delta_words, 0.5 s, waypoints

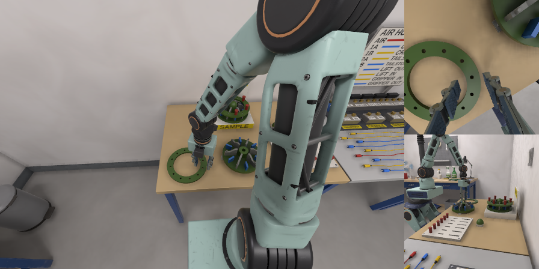R 1 611 348, 0 100 0, 95 0 -30, 48. Base. Camera 1463, 0 76 65, 100 0 0

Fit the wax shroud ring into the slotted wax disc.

R right 2 down 29 close 33 B500500500
